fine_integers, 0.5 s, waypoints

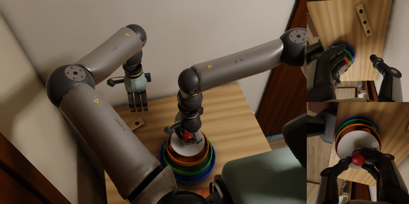R 451 111 186, 0 1 -100, 92 40 1, 32, tips 0 -23 145, 23 16 145, 0 26 147, -23 14 145. L 603 257 264, -1 0 -100, 99 -15 -1, 62, tips 0 40 145, 23 -39 147, 0 -39 147, -23 -38 147. Base. Camera -56 273 1101, 60 -6 -80, -21 -97 -8
45099,11127,18574,-17189,-26292,-118,3166,0,-2335,14472,2303,1589,14465,0,2601,14714,-2303,1415,14503,60336,25659,26444,-23754,-20396,78,6214,0,4045,14502,2303,-3891,14658,0,-3939,14686,-2303,-3842,14660,0,0,0

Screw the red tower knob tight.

45238,11075,18518,-7471,-30554,-152,4361,0,-3142,14484,2303,2564,14568,0,3297,14720,-2303,2549,14605,60409,25629,26401,-23748,-20393,68,6209,0,4115,14503,2303,-3821,14693,0,-3905,14684,-2303,-3878,14663,15,-42,-2
